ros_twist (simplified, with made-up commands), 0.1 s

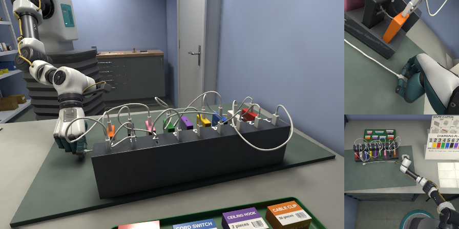R 450 -653 19, 0 0 -100, 40 -92 0, 2, tips 18 34 106, 18 57 108, 6 45 63, -10 42 57, -22 42 52. Base. Camera 781 -1106 347, -14 91 -39, 99 14 -2

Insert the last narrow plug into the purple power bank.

twist: {linear: {x: 0.000, y: 0.000, z: 0.000}, angular: {x: 0.00, y: 0.00, z: 0.00}}
gripper: {position: 0.001}
thumb: {thumb_x: 0.000, thumb_y: 0.000, thumb_z: 0.000}
index: {index_x: 0.000, index_y: 0.000, index_z: 0.000}
middle: {middle_x: 0.000, middle_y: 0.000, middle_z: 0.000}
ring: {ring_x: 0.000, ring_y: 0.000, ring_z: 0.000}
little: {little_x: 0.000, little_y: 0.000, little_z: 0.000}
cmd_vel: {linear: {x: 0.000, y: 0.000}, angular: {z: 0.00}}
